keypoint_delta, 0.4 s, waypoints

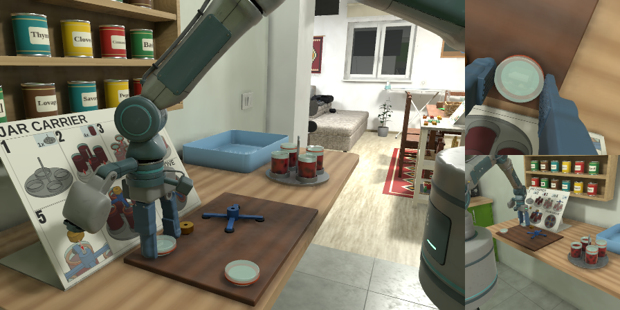R -151 332 586, 0 100 0, -44 0 -90, 57. Base. Camera 361, 0 25 97, 100 0 0

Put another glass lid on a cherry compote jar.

R508470512494499490504499510 B500500500
